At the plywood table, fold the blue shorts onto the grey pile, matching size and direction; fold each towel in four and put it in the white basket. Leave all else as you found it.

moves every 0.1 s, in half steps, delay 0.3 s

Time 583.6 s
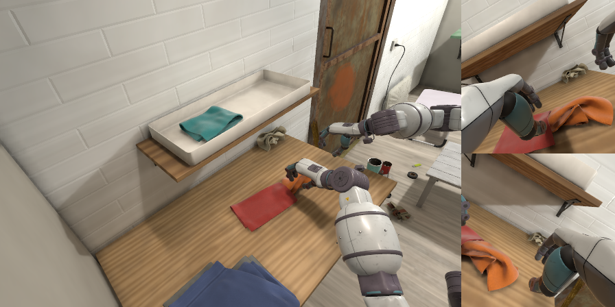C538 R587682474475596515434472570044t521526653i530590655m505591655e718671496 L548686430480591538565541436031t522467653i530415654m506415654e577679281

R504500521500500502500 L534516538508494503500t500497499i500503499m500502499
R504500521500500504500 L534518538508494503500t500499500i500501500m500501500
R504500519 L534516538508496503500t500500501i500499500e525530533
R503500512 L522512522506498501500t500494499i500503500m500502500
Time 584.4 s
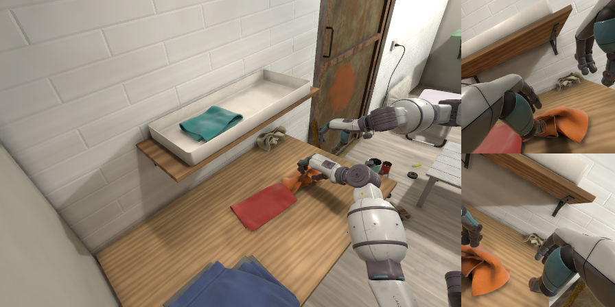C538 R588682482471595515435469569044t521526653i530590655m505591655e726667498 L562692446475585547567550445027t521464653i529416654m506418654e587693294

L500506502
L498512504m500501500
L495514506500498502500t500498500i500499500m500501500
L495516508t501494499i500502500
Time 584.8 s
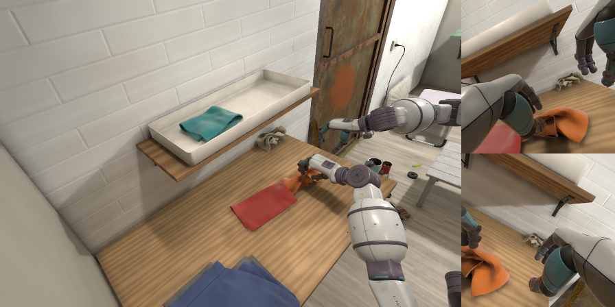C538 R588682482471595515435469569044t521526653i530590655m505591655e726666498 L562692446476585547567550445024t521464653i529419654m506419654e587693294

L497516510t500499500i500501500
L497516510t500497500m500501500
L497516508t500502501
L495518508t500499500
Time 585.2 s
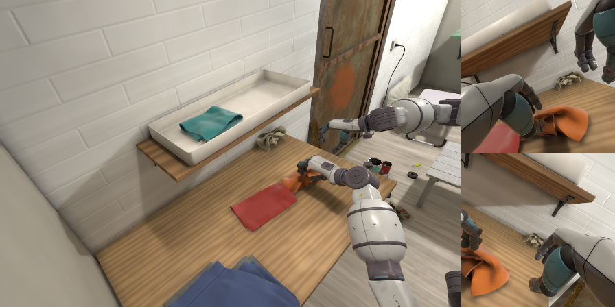C538 R588682482471595515435469569044t521526653i530590655m505591655e726666498 L561695447474585546568550446023t521463653i529419654m506420654e588694295

L495518508t500494498i500504499m500502499
L495516510t500501500i500501500m500501500e502502504
L495516508e502502504
L495514508m500499501e502502504
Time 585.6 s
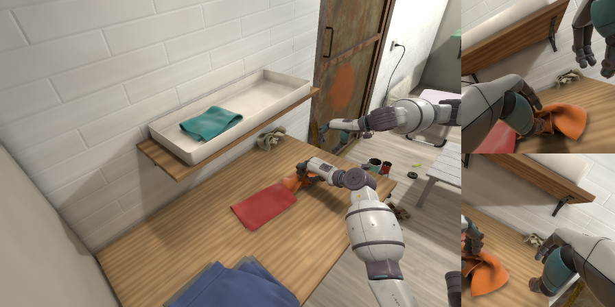C538 R588682482471595515435469569044t521526653i530590655m505591655e726666498 L560699449474585546568550446020t522461653i529420654m506421654e590696297

L497514508e504504504
L497512508e504504504
Le504502502
hold
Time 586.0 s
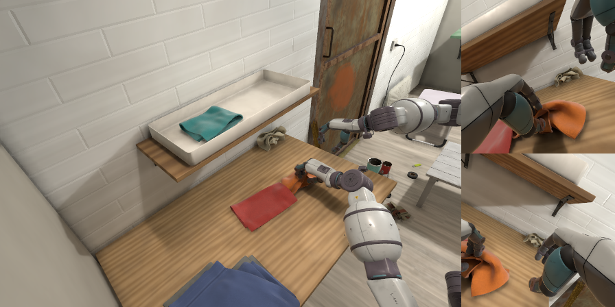C538 R588683482471595515435469569044t521526653i530590655m505591655e726667498 L559702450474585546567550446020t521462653i529422654m506422654e590696297

L500500500
hold
hold
hold
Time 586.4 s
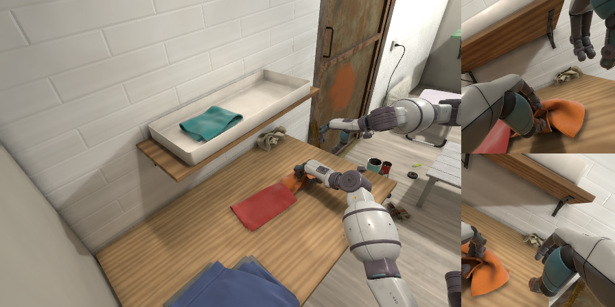C538 R588682482471595515435469569044t521526653i530590655m505591655e726666498 L559703451474585547567550446021t521463653i529422654m506421654e590697298

L498500502t500498500i500502501m500503500
L498500504t500494499i500502500m500502500
L496500504t502482495i500510497m500506498
Lt503471490i500517494m500510496
L496498502t503471488i500518493m501510496
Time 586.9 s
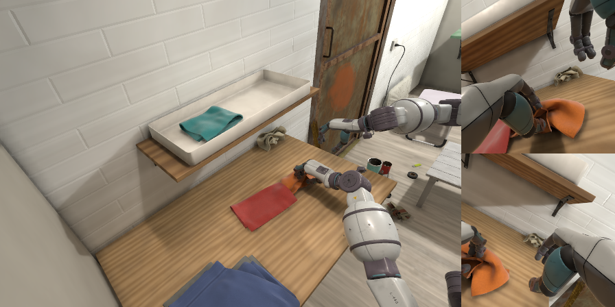C538 R588682482471595515435469569044t521526653i530590655m505591655e726666498 L558703452474585547567550446019t521462653i529422655m506422655e590697298

L498498504502500500500m501507497
L498500504i499516494m500506498
L498502502t502478490i499517494m500506498
Lt502478490
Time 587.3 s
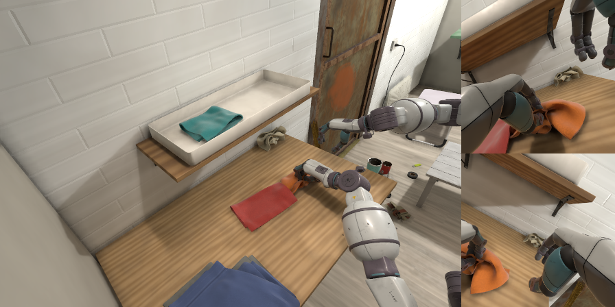C538 R588682482471595515435469569044t521526653i530590655m505591655e726666498 L558703452474585547567550446000t523448650i530428653m506430652e590696299

Lt503477490i500518493m501507498
Lt503476490i500518493
Li500519493
Lt503475489m500507497
Li500520492m500508497
Lt503474489i500520492
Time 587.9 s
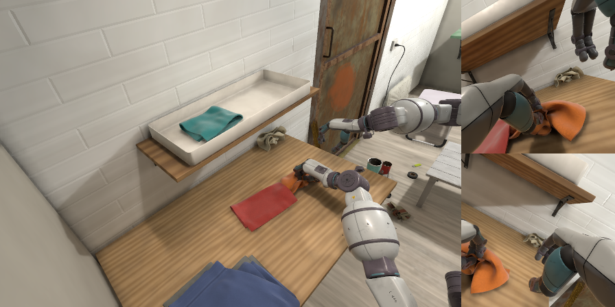C538 R588682482471595515435469569044t521526653i530590655m505591655e726666498 L557703453474584547567551446000t523448651i529428654m506431653e591697299

hold
Lt502474488i499521492m500508496
Lt502474488
Lm501508496
Lt502473488i499522491
L500498500
L500492498498500498500
L501486494m500508497
L501482492498502500500
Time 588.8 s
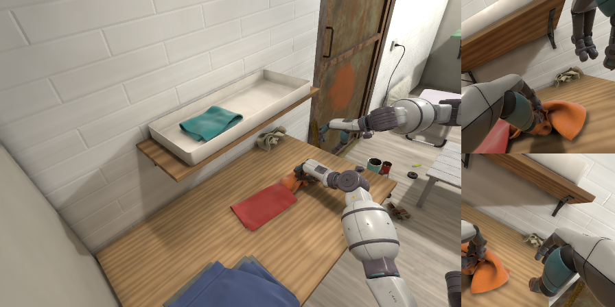C538 R588682482471595515435469569044t521526653i530590655m505591655e726666498 L557703453474584547567551446000t524448651i531428654m506434652e591697299

L503482492496502500500t501472487
L501480492i497523491e482482496
L501480490496500500500
L501480490496502500500
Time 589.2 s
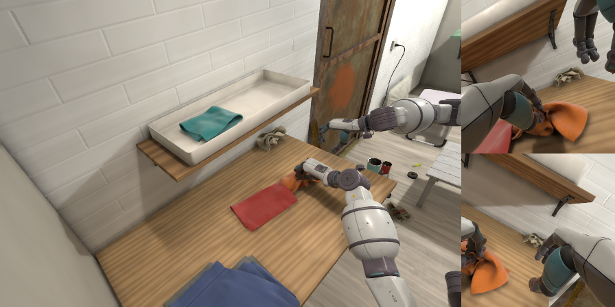C538 R588682482471595515435469569044t521526653i530590655m505591655e726666498 L558701452475585547568550446000t524448652i532428655m506435653e589696298

L503476490496502500500t503471487i500523490m501507497
L501478488496502498500
L499482486496502498500
L500486482496502498500i497524490
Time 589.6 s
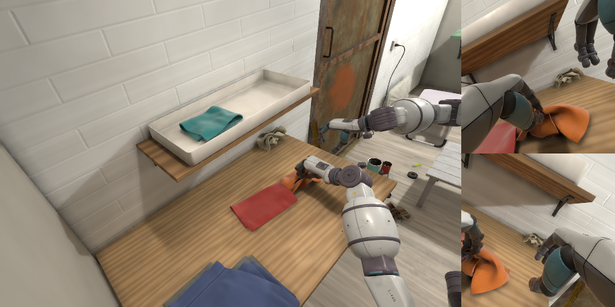C538 R588682482471595515435469569044t521526653i530590655m505591655e726667498 L558696449476586544567548443000t523448652i529429655m506436652e586692297

L500490480494504499500t501470486
L500492478494504499500m500507496
L499490476494504497500
L499492476494504497500
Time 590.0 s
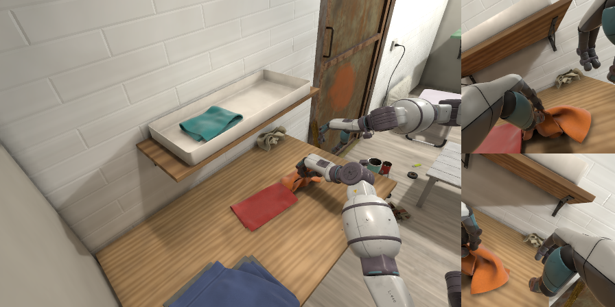C538 R588682482471595515435469569044t521526653i530590655m505591655e726667498 L558693447477588543567546442000t524448652i530429655m506436653e584690296

L498492478494504497500
L498494480494502497500e486480484
L498492482494502497500
L500492482494504499500
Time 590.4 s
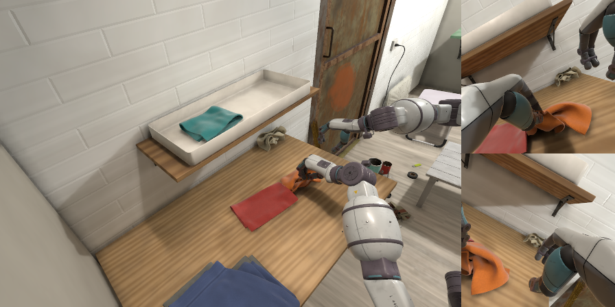C538 R588682482471595515435469569044t521526653i530590655m505591655e726667498 L558691442479589540566543438000t521448652i525428655m505437652e582687292

L500492480494504499500
L498494480494502497500
L498494484496502498500
L499496492
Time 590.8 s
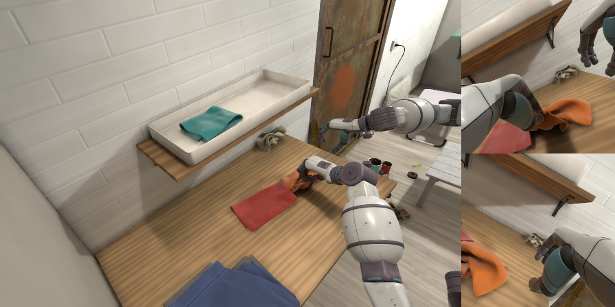C538 R588682482471595515435469569044t521526653i530590655m505591655e726667498 L558690437481591537565540435000t521448652i525428655m505437652e579683288

hold
hold
hold
R495506491500502500500 L498500498503506494500
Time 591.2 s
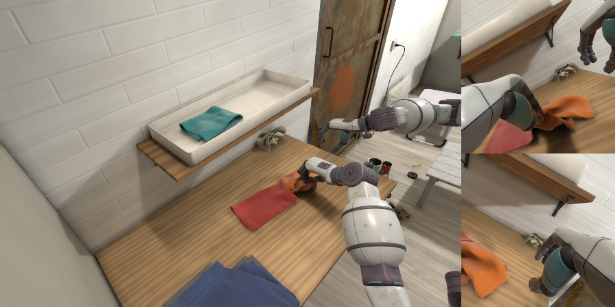C538 R588682482471595515435469569044t521526653i530590655m505591655e726667498 L558689434482592534564537433000t521448652i525428655m505437652e578681286

R490512481500504502500i500499500 L496500496505512488500
R486514476498506502500t500501500m500499500 L495500493507516487500
R486512476498506500500m500498500e471524489 L495500493509518487500
R488514477500506500500t500503500i500497500m501499500e469522489 L494500495509516487500
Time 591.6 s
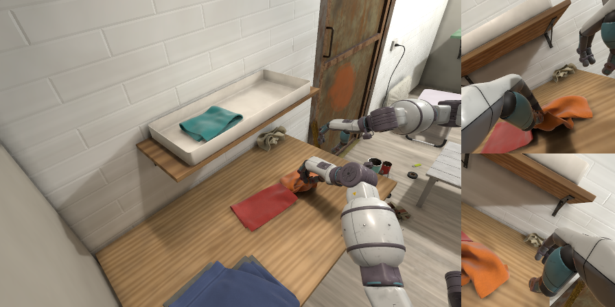C538 R588683481471595515435469570044t521526653i530590655m505591655e725667498 L558689434486592536563536431000t521448652i525428655m505437652e578681285

R488514477500506500500t500501500i500499500m500499500 L494500495509516487500
R488514477498508500500t500501500i500498500m500499500 L496502496508516485500
R486514478498508500500t500505499i500496499m500497499 L495502493508516485500
R486514476500506502500t500499500i500499500m501500500 L494502495510516485500e492480477
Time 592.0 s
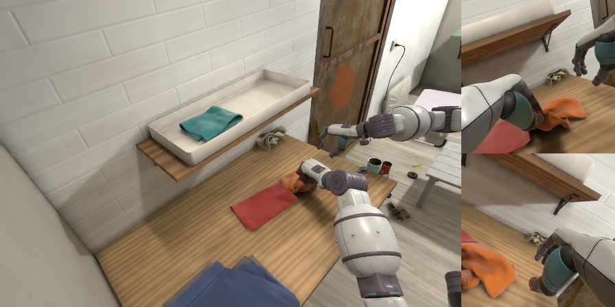C538 R585686475471595516439469573041t522528653i530588655m506589654e720673495 L557689433499591542558535426000t521448652i525428655m505437652e577679279

R486514476500506502500t500503500i500498500m500499500 L494502495509516487500
R486514476500506500500t500499501i500502501 L494500495509516487500
R488514479498506500500t500501500i500498500 L494502495507516487500
R486512476498506500500i500501500m500499500 L494502497508516485500
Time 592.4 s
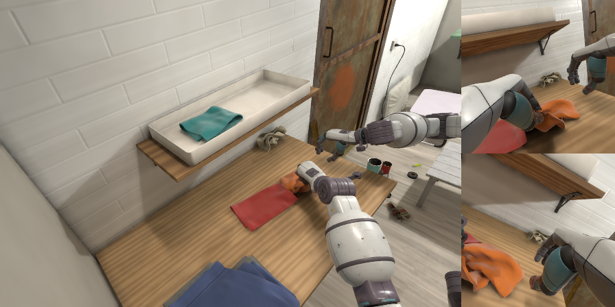C538 R582689471471594516443470576037t522529653i530586655m506588654e714679492 L557689432513588546552534422000t521448652i525428655m505437652e576676275

R486516476500508500500i500500499m500499500 L494502497507516487500
R482522476502510498500m500499500 L496500498505510490500
R480528476502514496500i500499500m500499500 L498500498502504496500
R479532474503516494500t500501500i500498500e445528468
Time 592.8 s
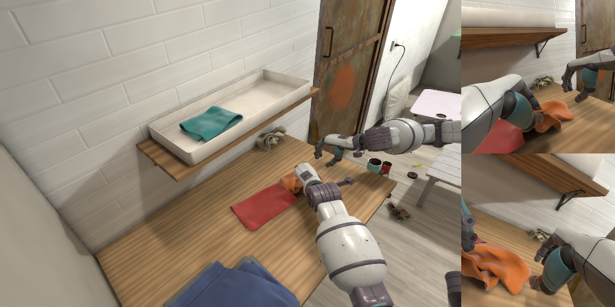C538 R580692466472595516446471579036t522530653i530586655m506587654e708684488 L557689432526583549546533418000t521448652i525428655m505437652e575673272

R479534474503516494500t500506499i500495499m500498499e445526468
R477532473503516494500t500501500i500499500m500499500e445524466
R479530474503516494500t500504500i500498500m500498500
R486518482502510496500t500498501i500502501m500500501
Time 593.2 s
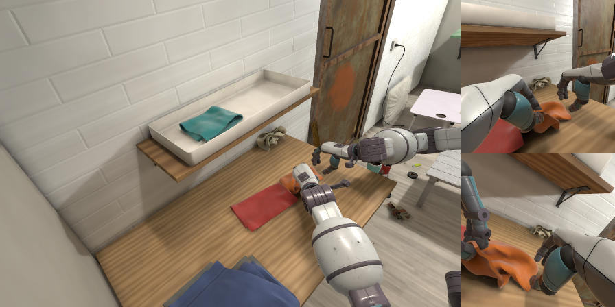C538 R576698461476595520454471584034t522531653i530585654m506586654e699690482 L557689432530582549545534417000t521448652i525428655m505437652e574672272

R495508493502504498500t500502500i500499500
Rt499498500i500502500
hold
hold
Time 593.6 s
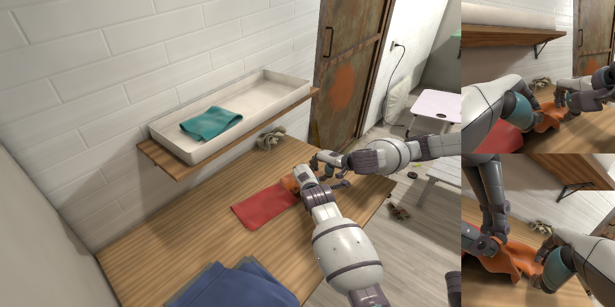C538 R572703457481595524460471587030t522533653i530583654m506585654e689695475 L557689431530582549545534417000t521448652i525428655m505437652e574672272

hold
R500502500
R502508500
R500512502
R500512502
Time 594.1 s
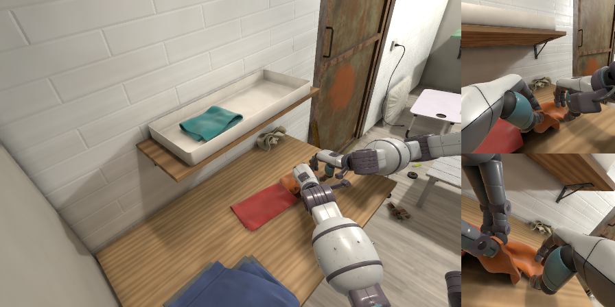C538 R573703457481595524460471587033t521532653i530585654m506585655e689695475 L557689432530582549545534417000t521448652i525428655m505437652e574672272

R500510502
R500512500
R500512500
R500512500
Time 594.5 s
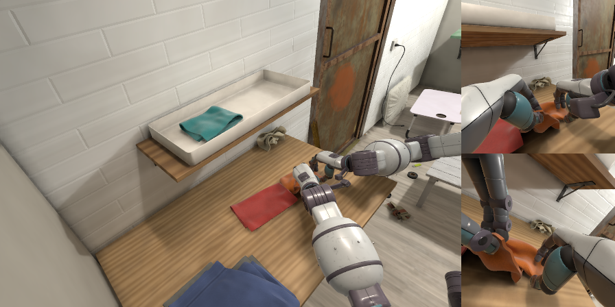C538 R573705457481595524460471587033t521532653i530585654m506585655e690695475 L557689432530582549545534417000t521448652i525428655m505437652e574672272

R500512500
R500514500
R498512500
R500500500t500499501
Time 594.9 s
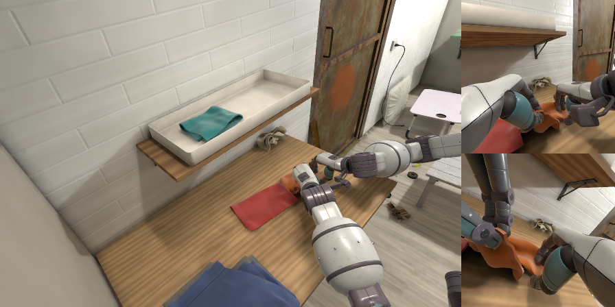C538 R573707457481595524460470587033t521532653i530585654m506585655e691696474 L557689432530582549545534417000t521448652i525428655m505437652e574672272

hold
Rt501498501
Rt501499500
hold
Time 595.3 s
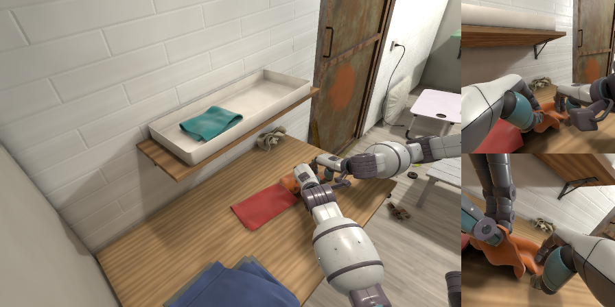C538 R573708457481595524460471587032t521533653i530585654m506585655e691697474 L557689431530582549545534417000t521448652i525428655m505437652e575672272

hold
R498504502494500495500t501500500i500501500m500499500
R498504504489500493500t501505499i500497499m500498499
R498504502490502495500t501515497i500491498m500495498
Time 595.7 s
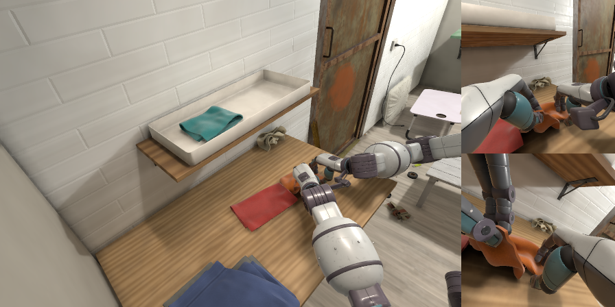C538 R573708457481595524460471587033t521532653i530585654m506585655e691697474 L557689432530582549545534417000t521448652i525428655m505437652e574672272

Rt502526493i500484496m500491497
Rt503528490i500482495m500490497
Rt502518493
Rt501511496i499490497m500495499
